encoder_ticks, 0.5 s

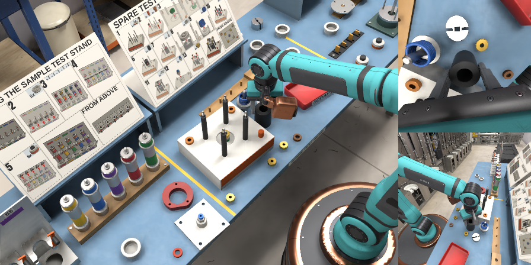R joints 12 -13 123 0 71 -128, 493 -94 66, 0 0 -100, -90 -44 0, 57. Camera 134 782 1216, 35 -49 -80, -86 -50 -7
2187,1897,3442,2047,2851,588,57

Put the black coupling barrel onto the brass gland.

2188,1887,3400,2048,2904,587,47
